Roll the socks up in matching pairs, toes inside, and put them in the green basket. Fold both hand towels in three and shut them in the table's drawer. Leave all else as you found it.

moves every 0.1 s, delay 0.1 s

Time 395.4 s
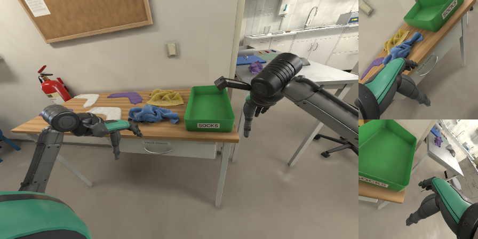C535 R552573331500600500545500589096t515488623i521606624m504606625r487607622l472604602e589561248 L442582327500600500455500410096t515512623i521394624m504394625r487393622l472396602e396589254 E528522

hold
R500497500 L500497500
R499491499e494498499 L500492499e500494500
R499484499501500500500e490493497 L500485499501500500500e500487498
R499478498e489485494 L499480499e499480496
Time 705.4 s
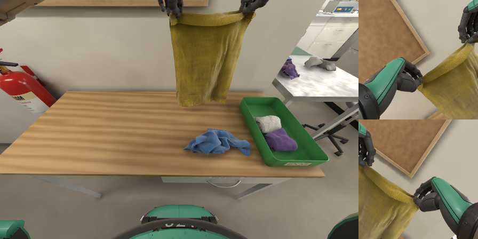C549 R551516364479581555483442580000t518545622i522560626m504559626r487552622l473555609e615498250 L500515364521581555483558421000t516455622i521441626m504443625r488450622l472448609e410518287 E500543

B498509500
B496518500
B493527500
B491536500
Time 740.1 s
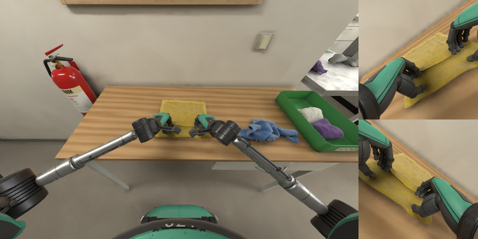C549 R524619334483597517489481597029t515524624i521568625m504567625r487569622l473571610e597593244 L488619338516597517489519403028t515475624i521432625m504433625r487432622l472430610e404584260 E500543

R500501503497501499500t499489500i500504500m500505500r500504500l500504500 L500501503497500500500t499512500i500496500m500495500r500496500l500496500
R500501503t499490500i500504500m500504500r500504500l500504500 L500501503498499500500t499510500i500497500r500497500
R500501503499500500500t499491500i500504500m500504500r500504500l500504500 L500501503499499500500t499510500i500496500m500496500r500496500l501496500
R500501503499500500500t499491500i500505500m500504500r500505500l500504499 L500501503499500500500t499509500i500496500m500496500r500496500l501496499
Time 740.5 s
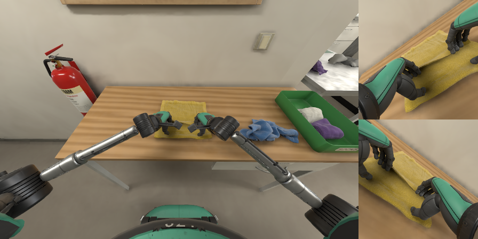C549 R524619335484598513490485598042t515516623i521573625m504573625r487573622l473576610e595593247 L488619339516598513490515402041t515484624i521428625m504427625r487427622l472425610e405583262 E500543

R500501503499500500500t499492501m500504500l500504499 L500501503t499509500i500496500m500496500r500496500l500495499
R500501503499500500500t499491501i500504500m500504500r500504500l500504500 L500501504499500500500t499508500i500496500m500496500r500496500l500496500
R500501503i500503500m500504500r500503500l500503500 L500501503t499507500i500496500m500497500r500496500l500496500
R500501503499501500500t499493500i500504500m500504500r500504500l500504500 L500501503t499506500i500496500m500496500r500496500l500496500
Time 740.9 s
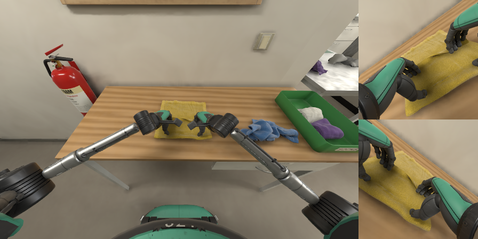C549 R524619337484598511489487599053t515510624i521578625m504578625r487578622l473581609e595593249 L488619340516598511490513401053t515490624i521422625m504422626r487422622l472419609e406583263 E500543

R500501503t499494500m500503500r500504500 L500501503500500501500t499505500i500496500r500496500
R500501503499500500500t499493499i500505500m500504500r500505500l500504500 L500501503499500501500t499505500i500496500m500496500r500496500l500497500
R500501503 L500501503499500500500t498505500i500497500m500497500r500497500l500497500
R500501503500500500500t499493499i500504500m500504500r500504500l500504500 L500501503499500500500i500497500m500496500r500496500l500496500
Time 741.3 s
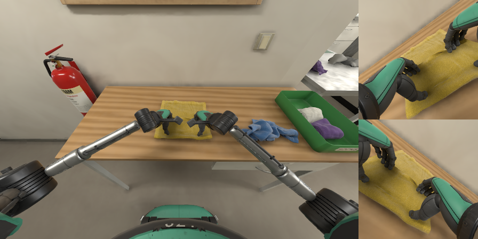C549 R524619338485598509490489599062t515506624i521583625m504583625r487584622l472585609e594593250 L488619341515598509490511401061t515494624i521417626m504418626r487417622l472415609e407583265 E500543

R500501503500500500500i500503500m500503500 L500501503t499505500i500497500m500496500l501500501
R500501503499500500500t499494500i500504500m500505500r500504500 L500501503t499505500i500496500m500496500r500496500l500497500
R500501503 L499501503500500500500i500496500m500496500r500497500l501499500
R500500503t499494500i500504500m500504500r500504500l500502500 L499501503t499505500i500496500m500496500r500496500l500495499
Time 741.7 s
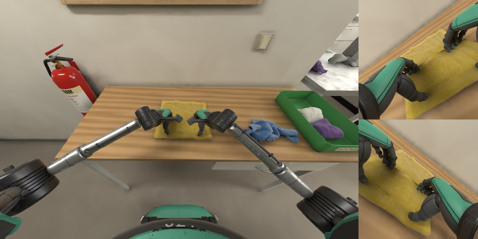C549 R524619339485599507490491599071t515502624i521587625m504587625r487588622l472589609e593593251 L488619342515599508490510401070t515498624i521413626m504413625r487412622l472411609e408583266 E500543

R500500503m500503500r500504500l500503499 L500501503t498504499i500497500m500497500r500496500
R500501503500500500500t499495500i500504500m500504500r500504500l500504499 L500501503500500500500t498505499i500496500m500496500r500496500l500495498
R500501503t499495500i500503500m500505501r500504500l500504498 L500501503r500497500
R500501503t499495499i500503500m500506500r500504500l500504498 L500500504500500500500t498504500i500496500m500496500r500497500l499495498
